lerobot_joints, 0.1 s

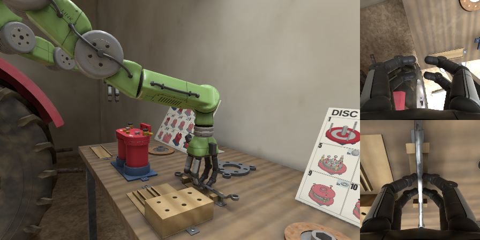R joints 6 36 -2 43 152 93 147, 596 -247 828, 0 0 -100, 100 0 0, 6, tips 19 -11 146, 18 11 146, -18 11 146, -18 -11 146. L joints 30 17 46 45 52 -138 98, 529 458 1032, 0 0 -100, -24 -97 0, 15, tips 19 15 131, 18 -16 131, -18 -15 131, -18 16 131. Torso joints 847. Base. Camera 195 -734 1109, 54 83 -14, 84 -54 2
{"right_j1.pos": 5.6, "right_j2.pos": 36.3, "right_j3.pos": -1.7, "right_j4.pos": 43.2, "right_j5.pos": 152.3, "right_j6.pos": 93.1, "right_j7.pos": 146.7, "right_grip.pos": 5, "right_thumb_x.pos": 18.5, "right_thumb_y.pos": -10.8, "right_thumb_z.pos": 145.6, "right_index_x.pos": 18.4, "right_index_y.pos": 11.0, "right_index_z.pos": 145.9, "right_middle_x.pos": -18.4, "right_middle_y.pos": 11.1, "right_middle_z.pos": 145.6, "right_ring_x.pos": -18.4, "right_ring_y.pos": -10.7, "right_ring_z.pos": 145.6, "left_j1.pos": 30.3, "left_j2.pos": 16.9, "left_j3.pos": 45.5, "left_j4.pos": 45.2, "left_j5.pos": 52.5, "left_j6.pos": -137.9, "left_j7.pos": 98.5, "left_grip.pos": 12, "left_thumb_x.pos": 18.7, "left_thumb_y.pos": 15.5, "left_thumb_z.pos": 130.7, "left_index_x.pos": 18.4, "left_index_y.pos": -15.5, "left_index_z.pos": 131.0, "left_middle_x.pos": -18.4, "left_middle_y.pos": -15.4, "left_middle_z.pos": 130.6, "left_ring_x.pos": -18.4, "left_ring_y.pos": 15.7, "left_ring_z.pos": 130.8, "t1.pos": 847.5, "forward.pos": 0.0, "left.pos": 0.0, "turn_left.pos": 0.0}

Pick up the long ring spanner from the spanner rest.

{"right_j1.pos": 5.6, "right_j2.pos": 35.9, "right_j3.pos": -1.3, "right_j4.pos": 43.9, "right_j5.pos": 152.0, "right_j6.pos": 93.9, "right_j7.pos": 146.4, "right_grip.pos": 0, "right_thumb_x.pos": 18.5, "right_thumb_y.pos": 16.7, "right_thumb_z.pos": 128.7, "right_index_x.pos": 18.4, "right_index_y.pos": -27.6, "right_index_z.pos": 119.4, "right_middle_x.pos": -18.4, "right_middle_y.pos": -26.8, "right_middle_z.pos": 119.6, "right_ring_x.pos": -18.4, "right_ring_y.pos": 27.1, "right_ring_z.pos": 119.6, "left_j1.pos": 30.3, "left_j2.pos": 16.9, "left_j3.pos": 45.5, "left_j4.pos": 45.2, "left_j5.pos": 52.5, "left_j6.pos": -137.9, "left_j7.pos": 98.5, "left_grip.pos": 12, "left_thumb_x.pos": 18.7, "left_thumb_y.pos": 15.9, "left_thumb_z.pos": 130.7, "left_index_x.pos": 18.4, "left_index_y.pos": -15.6, "left_index_z.pos": 130.9, "left_middle_x.pos": -18.4, "left_middle_y.pos": -14.7, "left_middle_z.pos": 130.6, "left_ring_x.pos": -18.4, "left_ring_y.pos": 15.8, "left_ring_z.pos": 130.8, "t1.pos": 847.6, "forward.pos": 0.0, "left.pos": -0.1, "turn_left.pos": 0.0}
